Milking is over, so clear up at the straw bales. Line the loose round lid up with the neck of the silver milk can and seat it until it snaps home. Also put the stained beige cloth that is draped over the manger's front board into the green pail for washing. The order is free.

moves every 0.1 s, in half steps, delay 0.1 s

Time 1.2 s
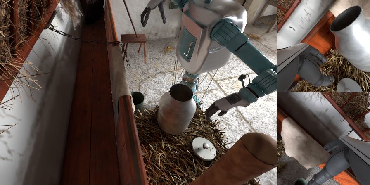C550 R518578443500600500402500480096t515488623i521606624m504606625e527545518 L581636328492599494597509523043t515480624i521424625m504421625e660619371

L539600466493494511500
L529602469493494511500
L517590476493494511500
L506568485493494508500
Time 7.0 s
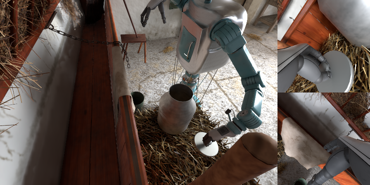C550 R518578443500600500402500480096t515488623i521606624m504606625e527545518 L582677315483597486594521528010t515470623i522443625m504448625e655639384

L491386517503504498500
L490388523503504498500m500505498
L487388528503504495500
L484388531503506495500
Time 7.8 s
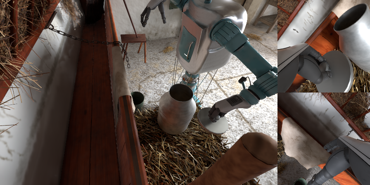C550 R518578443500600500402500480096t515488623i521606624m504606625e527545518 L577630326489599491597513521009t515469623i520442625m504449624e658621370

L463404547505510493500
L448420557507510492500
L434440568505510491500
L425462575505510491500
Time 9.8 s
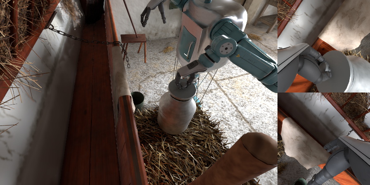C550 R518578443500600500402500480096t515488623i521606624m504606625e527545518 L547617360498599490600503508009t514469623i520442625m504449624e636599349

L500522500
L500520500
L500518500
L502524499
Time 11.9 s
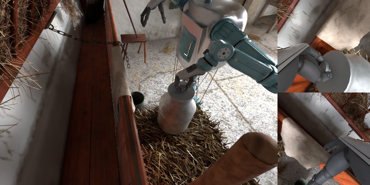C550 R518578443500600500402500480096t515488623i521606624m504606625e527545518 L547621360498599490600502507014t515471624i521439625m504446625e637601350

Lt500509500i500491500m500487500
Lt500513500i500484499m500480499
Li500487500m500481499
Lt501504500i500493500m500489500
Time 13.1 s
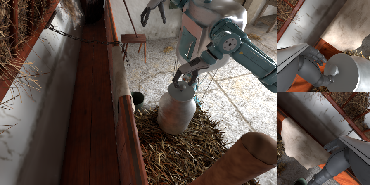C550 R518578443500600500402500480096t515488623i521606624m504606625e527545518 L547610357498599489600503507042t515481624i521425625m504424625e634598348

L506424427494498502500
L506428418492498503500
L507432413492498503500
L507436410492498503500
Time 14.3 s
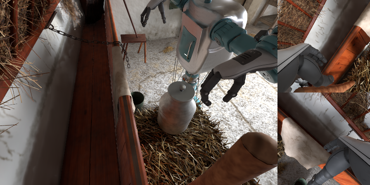C550 R518578443500600500402500480096t515488623i521606624m504606625e527545518 L550572307492597475599510509042t515481624i521425625m504424625e619580345

hold
hold
hold
R490504497499494506500t500505501i500495501m500494500e502494509
R481510495497488512500t500511501i500489501m500489500e504488518
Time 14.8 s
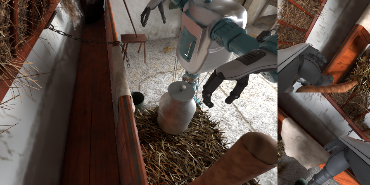C550 R518578443500600500402500480096t515488623i521606624m504606625e527545518 L550572306491596474599511509042t515481624i521425625m504424625e619579345

R467514493498482520500t500511501i500488501m500488500e496496524
R460518491496476524500t500506500i500495500m500495500e487508526
R456522489496472527500t500505500i500496500m500495500
R454522491497472528500t500505500m500498500
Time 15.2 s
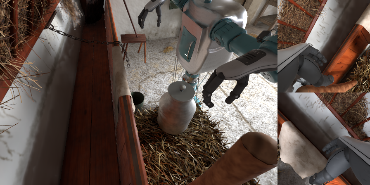C550 R512581441488599498406487468080t515499624i521594626m504595625e527545522 L550572306491596474599511509042t515481624i521425625m504424625e619579345

R451522490498472527500t500517501i500489501m500494500
R451524490497472525500t500504500i500499500m500499500
R450526489498472527500t500497500m500499500e472538530
R450528489500472526500m500501500e473542527
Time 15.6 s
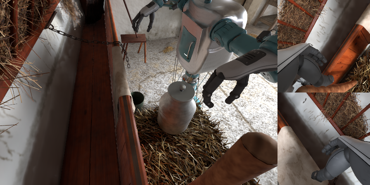C550 R501585439470595492419470450063t515510625i521587626m504591625e522549528 L550572306491596474599511509042t515481624i521425625m504424625e618579345

R450528489501470524500e476542524
R446528490503470526500e480538526 L500500500
R444532488504470525500e483534524
R442534488507472522500
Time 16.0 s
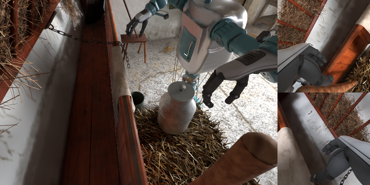C550 R489591437455588485438457434073t515503625i521591626m504591625e517558533 L550572306491596474599511509042t515481624i521425625m504424625e618579345

R442536488510472523500
R440538486513472520500
R439540485519472518500
R441542483526476513500
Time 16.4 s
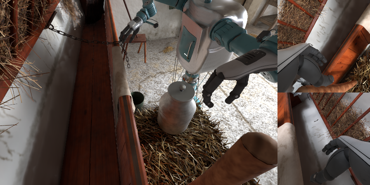C550 R477598434445581481460455420073t515503625i521591626m504591625e515564536 L550572306491596474599511509042t515481624i521425625m504424625e619579345

R448544485530482509500
R453540486533486507500
R462536487537492501500
R470530488534498498500
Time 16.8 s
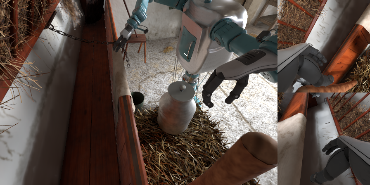C550 R465607431442581490476471407073t515503625i521591626m504591625e516564528 L550572306491596474599511509042t515481624i521425625m504424625e619579345

R480524491529500498500
R488516494522502498500
R496508498
hold
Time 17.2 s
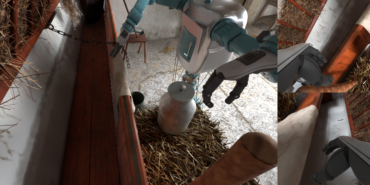C550 R460612430443582507476491403073t515503625i521591626m504591625e518564517 L550572306491596474599511509042t515481624i521425625m504424625e619579345

R500500500500500500500
hold
R500500500
R501510502
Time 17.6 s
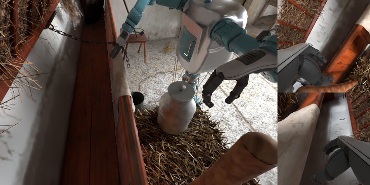C550 R460613430443582508475493403073t515503625i521591626m504591625e518564516 L550572306491596474599511509042t515481624i521425625m504424625e619579345

R503526500
R504542502
R504550502
R503546500
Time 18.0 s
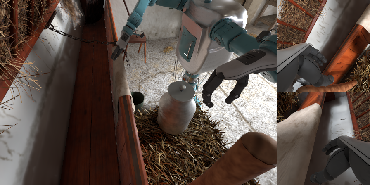C550 R461617430443582508476493403073t515503625i521591626m504591625e518566516 L550572306491596474599511509042t515481624i521425625m504424625e619579345

R503534500
R500522500
R500518500
R500514500
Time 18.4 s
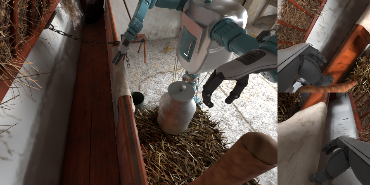C550 R461625430443582508475493403073t515503625i521591626m504591625e517569516 L550572306491596474599511509042t515481624i521425625m504424625e619579345

hold
R498506501
Rt503500500
Rt504500500
Ri500501500
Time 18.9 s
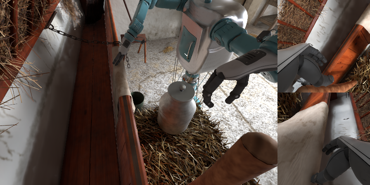C550 R461626430443582509475493403074t513503624i521591626m504591625e517570515 L550572306491596474599511509042t515481624i521425625m504424625e619579345

Rt505499500
R496506501
hold
Rt504503500i500498500m500497500
Rt502506500i500496500m500495500
R498508501
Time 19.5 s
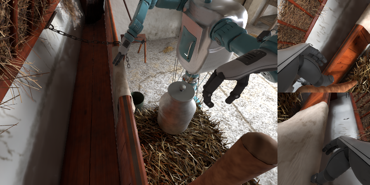C550 R461626430443582509475493403074t513502624i521591626m504591625e517570515 L551572306491596474599511509042t515481624i521425625m504424625e619579345

Rt502507501i500496500m500495500
Rt502507501i500496500m500495500
Ri500495500m500495500
R496506501t503505500m500495500
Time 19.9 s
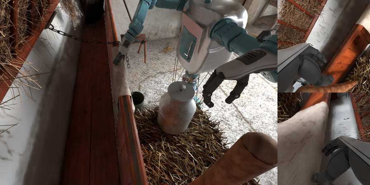C550 R461626430443582509475493403066t512505624i521588625m504585625e517570515 L551572306491596474599511509042t515481624i521425625m504424625e619579345

Ri501495500m500495500
Rt503505500i501495500m500495500
R497508500t503506500m500495500
Ri500495500m500495500
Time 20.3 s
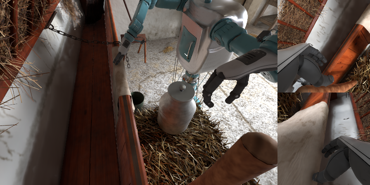C550 R461626430443582509475493403059t512507624i521585625m504578625e517570515 L550572306491596474599511509042t515481624i521425625m504424625e619579345

Rt503506501i500495500m500495500
Rt503506501m500495500
Ri500495500m500495500
Ri500495500m500495500
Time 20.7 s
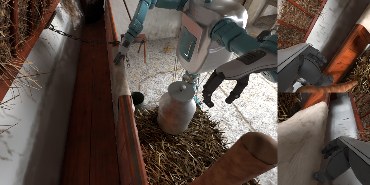C550 R461626430443582508475493403053t511509624i521583625m504572625e517570516 L551572306491596474599511509042t515481624i521425625m504424625e619579345

Rt504505500m500495500
Ri501495500m500495500
Ri501495500m500495500
Rt504506500m500495500
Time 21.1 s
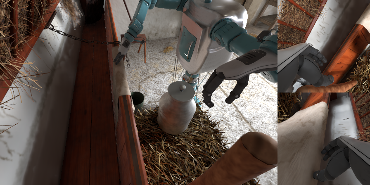C550 R461626430443582508476493403047t512512624i520581625m504566625e517570516 L550572306491596474599511509042t515481624i521425625m504424625e619579345

Rt503506500m500495500
Rt503506500i501495500m500495500
Rt503506500m500495500
R498510501t503506500m500495500
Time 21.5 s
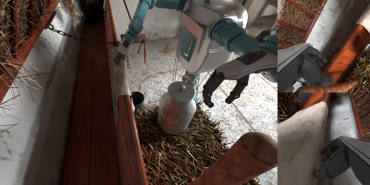C550 R461626430443582508476492403040t512515624i521580626m504560626e516570516 L550572306491596474599511509042t515481624i521425625m504424625e619579345

Rt503506500i500495500m500495500
Rt503506500m500494500
Rt503506500i500498500m500494500
Rt503506500i501500500m500494500
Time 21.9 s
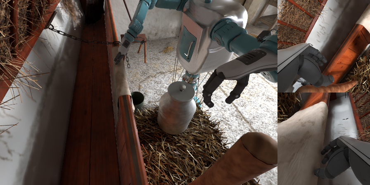C550 R461626430443582508476492403032t512519624i520579626m504554626e516570516 L551572306491596474599511509042t515481624i521425625m504424625e619579345

Rt503507500m500494500
hold
Rt503507500
Rt503507500
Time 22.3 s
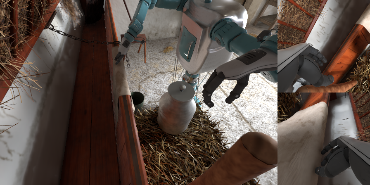C550 R461626430443582508476492403025t512523625i521579626m504547626e516570516 L551572306491596474599511509042t515481624i521425625m504424625e619579345

R498508501t503507500
Rt502507500
Rt502507500
Rt502507500
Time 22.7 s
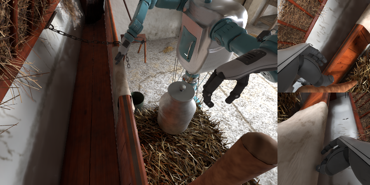C550 R461626430443582508476492403018t513529625i521580626m504546626e516570516 L550572306491596474599511509042t515481624i521425625m504424625e619579345

Rt502506500
R497510500t502507500
Rt502507500
Rt502507500
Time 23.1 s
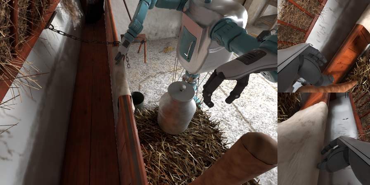C550 R461626430443582508476492403012t513535625i521579626m504546626e516570516 L551572306491596474599511509042t515481624i521425625m504424625e619579345

R498508501t502509499m500500499
hold
Rt502508499
Rt503516493i500490498m500493496
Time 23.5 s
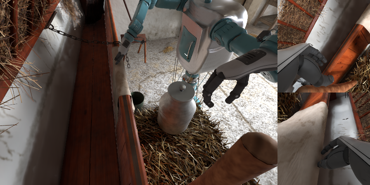C550 R461626430443582508476492403008t514541625i521579626m504549626e516570516 L550572306491596474599511509042t515481624i521425625m504424625e619579345

R498510501t505531484i500479496m501488493
Rt507542475i500469492m502483490
Rt504529482i500475493m502489493
Rt502518489
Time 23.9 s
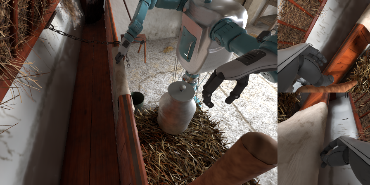C550 R461626430443582507476492403000t518564616i520570624m505539621e516570516 L550572306491596474599511509042t515481624i521425625m504424625e619579345

R500500500500500500500m500499499
hold
Rt503516488
hold
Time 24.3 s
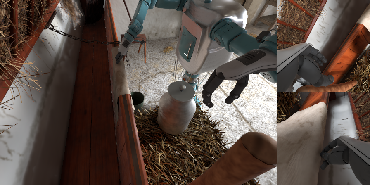C550 R461626430443582507476491403000t517566616i521570624m505535618e516570516 L550572306491596474599511509042t515481624i521425625m504424625e619579345

hold
hold
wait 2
R497488500504502499500
R496476498509506498500e504496486
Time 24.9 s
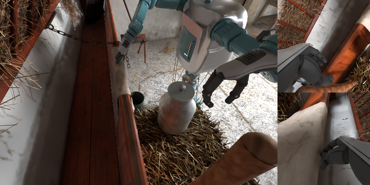C550 R461626430443582507476491403000t517566616i521570624m505535618e516570516 L550572306491596474599511509042t515481624i521425625m504424625e619579345

R496470498509506498500e506498485
R499476498509506498500e506500488
R497484500
Rt503514487m500503500
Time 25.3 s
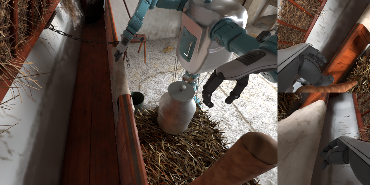C550 R460621430444582514472497404000t517566616i521570624m505535618e517569513 L550572306491596474599511509042t515481624i521425625m504424625e619579345

R498500501500500500500t502508491i499484496m500505501
Rt501501496i500489498m499506503
Rt500495500i500495500m499507504
Rt498489504i500501501m499509505
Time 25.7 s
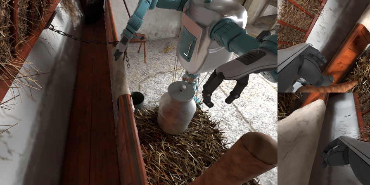C550 R460620430445582515471498404000t517564615i521569624m505538618e518569513 L550572306491596474599511509042t515481624i521425625m504424625e619579345

R500500500i500504502m499507503
Rt498482506i500512503m500498495
Rt496461509i497524502m502492477
Rt496445506i496528499m502495461
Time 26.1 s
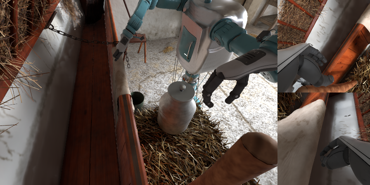C550 R460620430445582515471498404000t517554618i522573627m504544621e518569513 L550572306491596474599511509042t515481624i521425625m504424625e619579345

Rt496451503i495524496m501501464
Rt500465498i496514496m500507476
Rt502483497
Rt502490498m500503496
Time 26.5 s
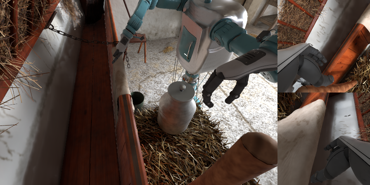C550 R460620430445582515471498404059t513498625i517603625m506541579e518569513 L550572306491596474599511509042t515481624i521425625m504424625e619579345

Rt501494498
Rt500496499
hold
hold
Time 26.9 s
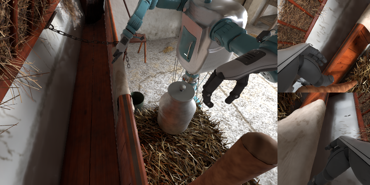C550 R460620430445582515471498404073t515487623i515606624m506544575e518569513 L550572306491596474599511509042t515481624i521425625m504424625e619579345

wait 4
R502502499t500511502i500496501
R502504499t500516502i500491502e497510502 Le499500498
R502506499t500517501i500489501e494518502
R500506500t500513500i500487500e495518507
R500506500t500504500i500489500e497510502
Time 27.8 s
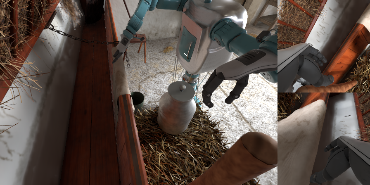C550 R460621430445582515471498404051t515503624i516595626m506544575e517571513 L550572306491596474599511509042t515481624i521425625m504424625e618579345

R501506502t500507500i500496500e497508502
R500508500t500502500i500496500e497516505
R500506500e495518504
Rt500499500e498510504
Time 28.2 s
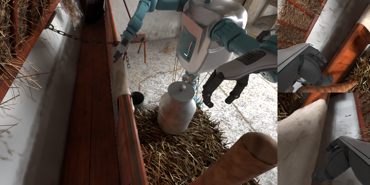C550 R460622430445582515471498404041t515509624i516587625m506544575e516574514 L550572306491596474599511509042t515481624i521425625m504424625e618579345

R502506499
R500504500
R501508502499500498500
R501510502
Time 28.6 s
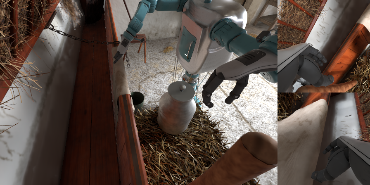C550 R460623430445582515471498404041t515509624i516585625m506544575e516575514 L550572306491596474599511509042t515481624i521425625m504424625e618579345

R500514500
R499516498
R502516499
hold
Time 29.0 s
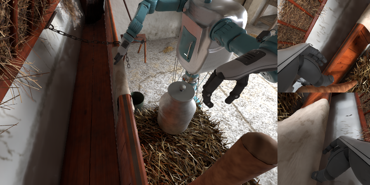C550 R460626430445582515471498404041t515509624i516585625m506544575e516577514 L550572306491596474599511509042t515481624i521425625m504424625e618579345

R500506500
hold
Rt503499500
R498506501498500501500
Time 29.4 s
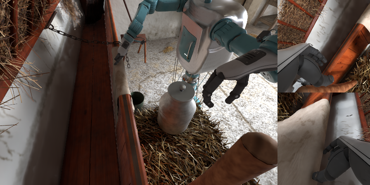C550 R461627430445582515471498404041t513509624i516585625m506544575e516577514 L550572306491596474599511509042t515481624i521425625m504424625e618579345

Rt504499500
hold
hold
R498506501502502499500t505499501
hold
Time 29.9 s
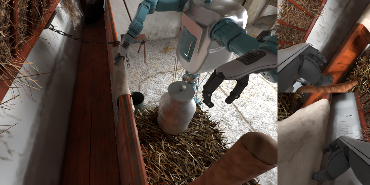C550 R461627430444582515471498404041t513508624i516585625m506544575e516577514 L550572306491596474599511509042t515481624i521425625m504424625e618579345

R498506501503504500500t506499501
R498508501
R498508501
R498508501499500498500t507498500
